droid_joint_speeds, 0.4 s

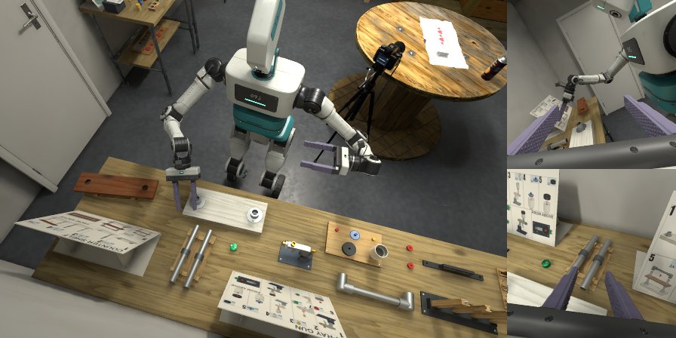R joints 57 28 -45 95 -136 70 26, 662 -93 179, 68 36 -65, 39 -92 -10, 54. L joints -10 54 41 111 -34 91 -73, 317 286 334, 13 -99 -7, -94 -10 -32, 128. Torso joints 335. Base. Camera 942 266 1194, -48 -15 -87, -37 93 5

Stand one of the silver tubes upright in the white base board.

[0.27, -0.65, -0.46, -1.06, -0.61, -0.14, 0.51, 0.57, 0.00, 0.00, 0.00, 0.00, 0.00, 0.00, 0.00, 0.00, -0.002, 0.000, 0.000, 0.000]
